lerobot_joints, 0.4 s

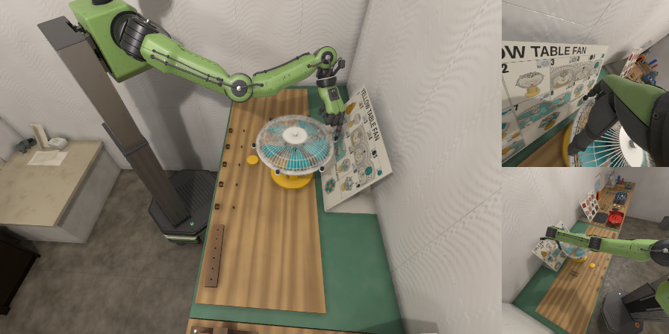R joints 45 48 54 -102 70, 462 -653 230, -5 9 -99, -30 -95 -7, 72, tips 15 -12 123, 16 106 124, 6 44 74, -10 40 66. Torso joints 820. Base. Camera -168 -1028 887, 35 50 -79, 76 -64 -7
{"j1.pos": 44.6, "j2.pos": 48.5, "j3.pos": 54.0, "j4.pos": -102.2, "j5.pos": 69.8, "grip.pos": 75, "thumb_x.pos": 14.9, "thumb_y.pos": -12.2, "thumb_z.pos": 122.9, "index_x.pos": 15.6, "index_y.pos": 105.6, "index_z.pos": 123.8, "middle_x.pos": 6.0, "middle_y.pos": 43.7, "middle_z.pos": 74.4, "ring_x.pos": -10.0, "ring_y.pos": 40.4, "ring_z.pos": 65.8, "t1.pos": 820.5, "forward.pos": 0.0, "left.pos": 0.0, "turn_left.pos": 0.0}

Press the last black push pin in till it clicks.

{"j1.pos": 43.9, "j2.pos": 48.0, "j3.pos": 54.3, "j4.pos": -102.3, "j5.pos": 70.9, "grip.pos": 75, "thumb_x.pos": 14.9, "thumb_y.pos": -12.5, "thumb_z.pos": 123.4, "index_x.pos": 16.0, "index_y.pos": 105.4, "index_z.pos": 124.0, "middle_x.pos": 6.0, "middle_y.pos": 43.7, "middle_z.pos": 74.4, "ring_x.pos": -10.0, "ring_y.pos": 40.4, "ring_z.pos": 65.9, "t1.pos": 820.5, "forward.pos": 0.0, "left.pos": 0.0, "turn_left.pos": 0.0}
